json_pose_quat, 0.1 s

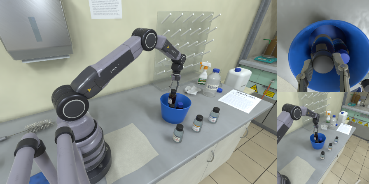R 565 97 186, 0 0 -100, 93 -37 0, 34. Camera 24 -421 591, 42 75 -51, 87 -49 0
{"arm": {"position": [0.565, 0.097, 0.186], "rotation": [0.002, -0.829, -0.560, 0.001], "gripper": 0.034}}

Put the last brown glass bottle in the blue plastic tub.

{"arm": {"position": [0.565, 0.098, 0.145], "gripper": 0.000}}
